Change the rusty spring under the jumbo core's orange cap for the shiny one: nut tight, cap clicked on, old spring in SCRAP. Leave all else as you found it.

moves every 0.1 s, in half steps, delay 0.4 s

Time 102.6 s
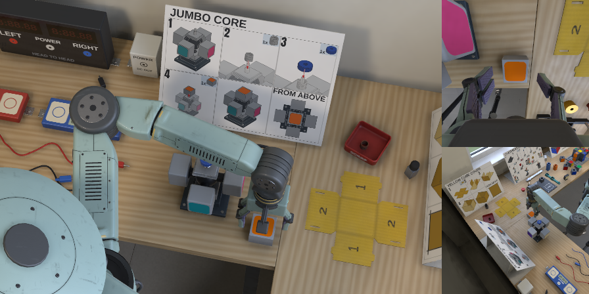C561 R528866403500600500598500480084e441796429

R499536502500500500490
R500548500
R500548500
R500542500
R500530500
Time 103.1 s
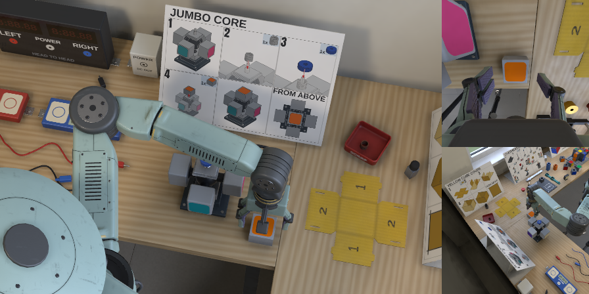C561 R527868403500600500598500480084e442797430

R500516500
hold
R500500500
R500498500500500500470
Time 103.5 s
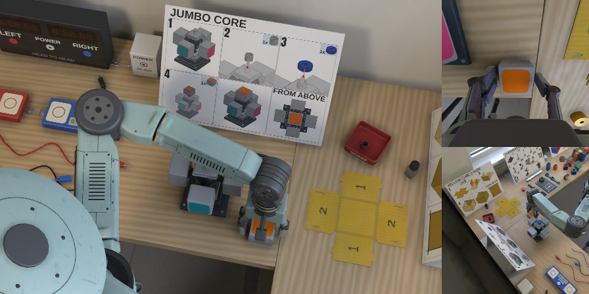C561 R527877403500600500598500480074e443801431

hold
R500500500
hold
hold
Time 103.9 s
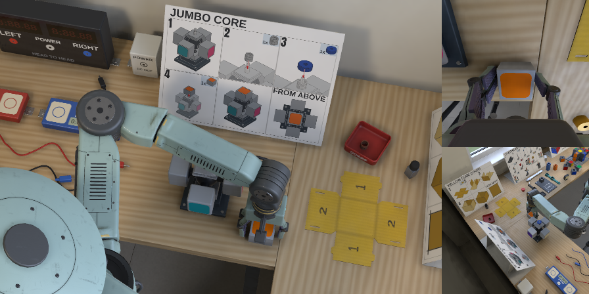C561 R527879403500600500598500480074e443802431

hold
hold
hold
hold
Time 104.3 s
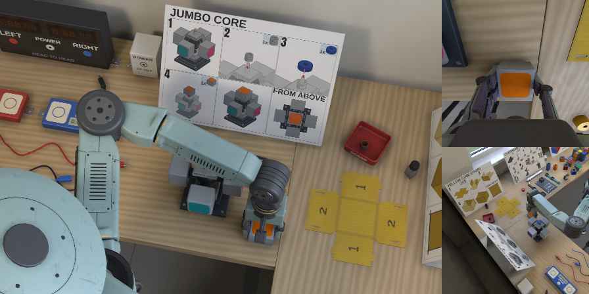C561 R527879403500600500598500480056e443802431

hold
R500482500
R500458500
R500432500
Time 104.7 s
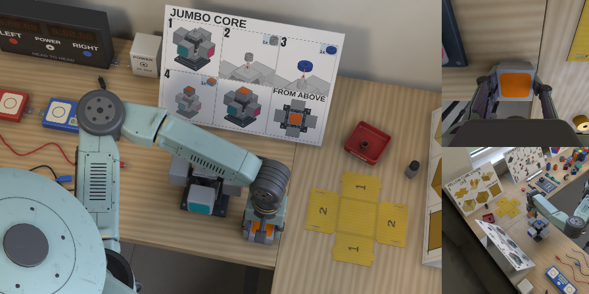C561 R527879403500600500598500480055e443802431

R500412500
R494398506
R484396514
R472396523
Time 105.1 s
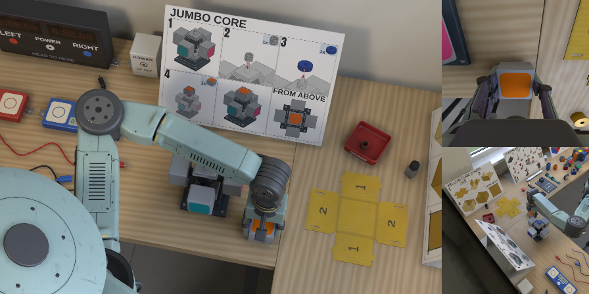C561 R527873403500600500598500480055e442798430

R462402531
R451412540
R441420550
R429434557
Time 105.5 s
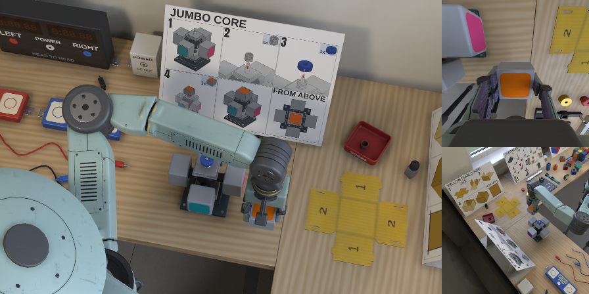C561 R525851405500600500598500480055e436789427

R425448560
R424468561
R427490561
R443518547
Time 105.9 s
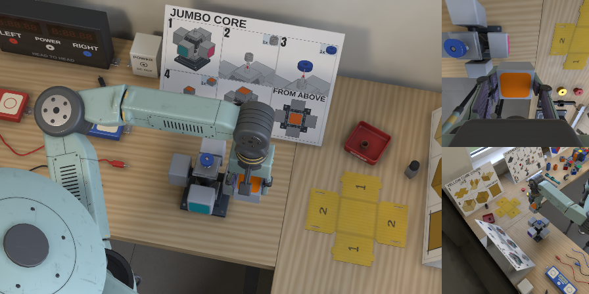C561 R514833414501600500598499480055e423785422

R462538531
R482548514e479520496
R494548506
R499540502
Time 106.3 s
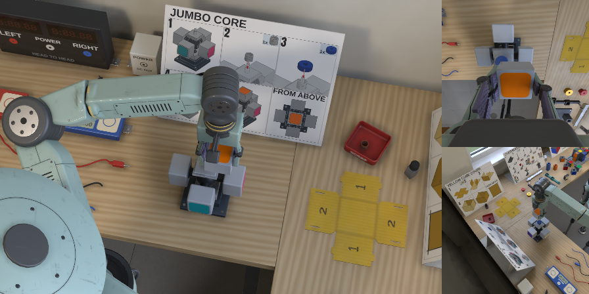C561 R499828426501600500598499480055e410789419

R500528500
R498514499
hold
hold
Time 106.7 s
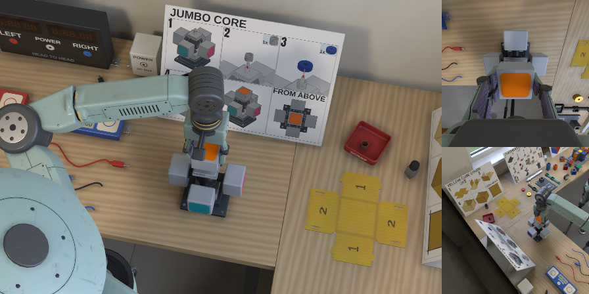C561 R496838429500600500598500480055e407794419

hold
R503504499
R503508499
R502512501
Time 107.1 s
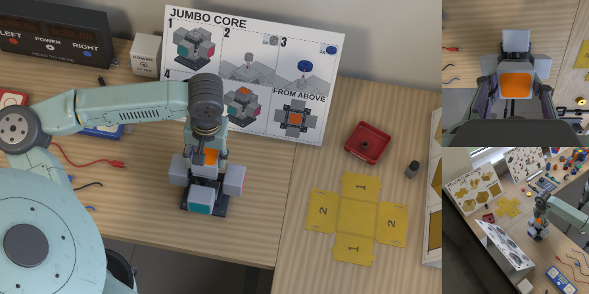C561 R495840429500600500598500480055e407795419

R500512500
R498514499
R500514500
R500518500
R500522500
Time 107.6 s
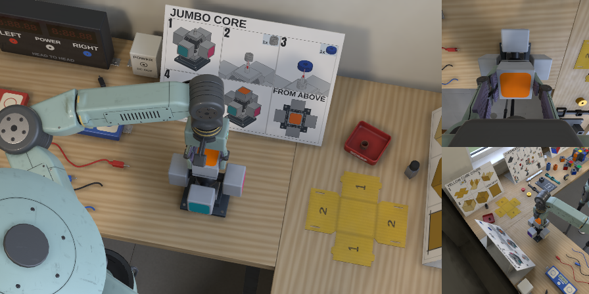C561 R496842429500600500598500480055e407796419

hold
hold
R500514500
R500506500
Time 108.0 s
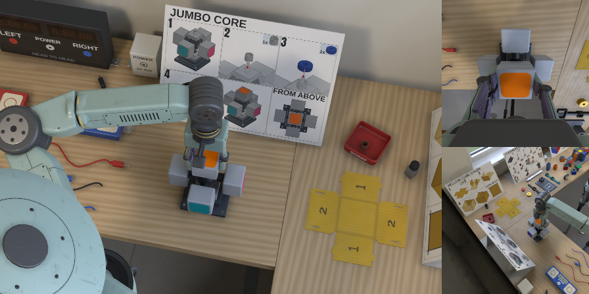C561 R495843429500600500598500480055e407796419

R500500500
R500496500
R500494500
hold
hold
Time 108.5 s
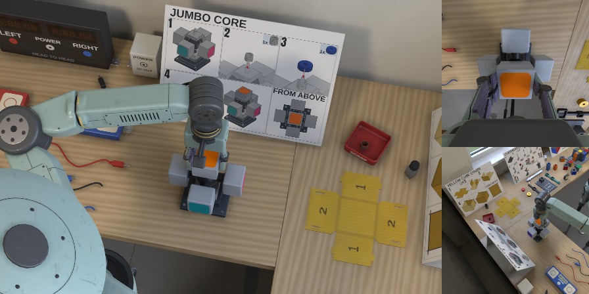C561 R495843429500600500598500480055e407796419

R500496500
R500500500500500500525
hold
hold
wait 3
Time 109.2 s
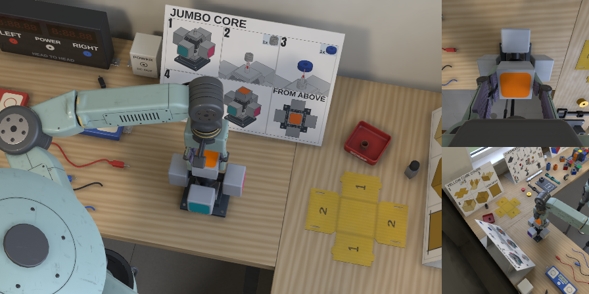C561 R495843429500600500598500480059e407796419

R500498500
R500484500
R501466498
R501446498
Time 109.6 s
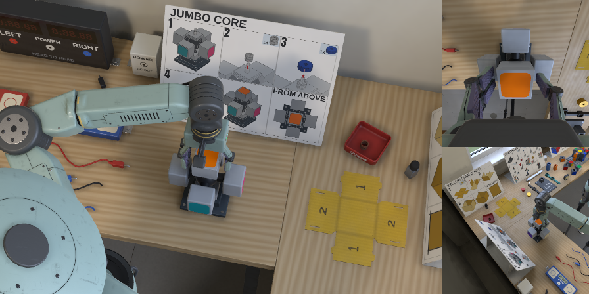C561 R495843429500600500598500480080e407796419

R500430496500500500540
R504426479
R506430459
R509446451
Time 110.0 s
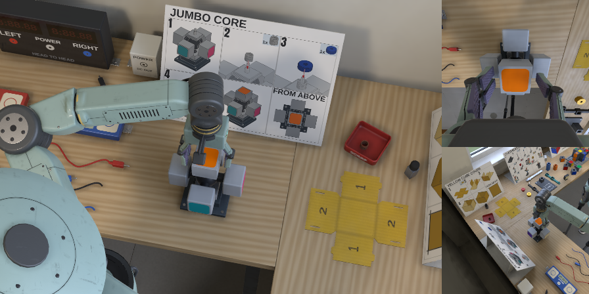C561 R496836429500600500598500480080e408793419

R506464457
R505476465
R505484477e504482493
R503492488
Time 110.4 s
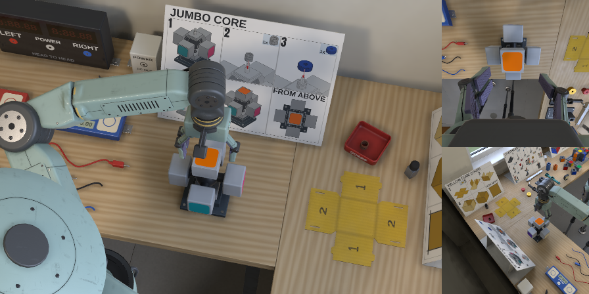C561 R497822422500600500598500480099e410785417

hold
hold
hold
hold
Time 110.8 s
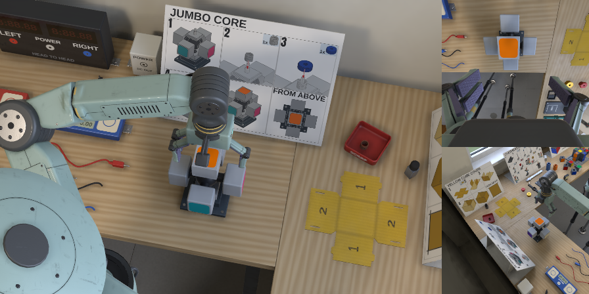C561 R498818417500600500598500480120e411782415

hold
hold
hold
hold
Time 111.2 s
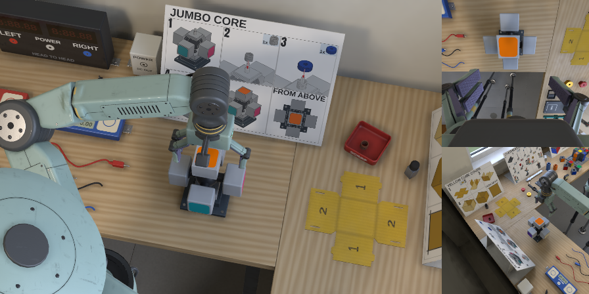C561 R497818417500600500598500480120e411782415

hold
hold
hold
hold
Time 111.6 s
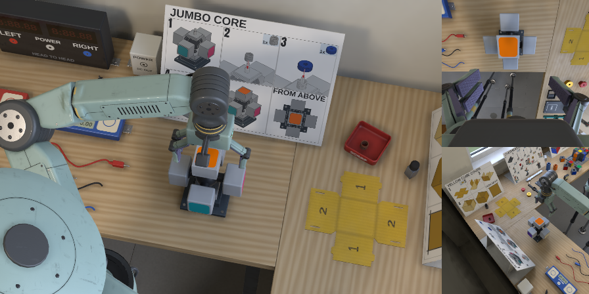C561 R498818417500600500598500480120e411782415

done
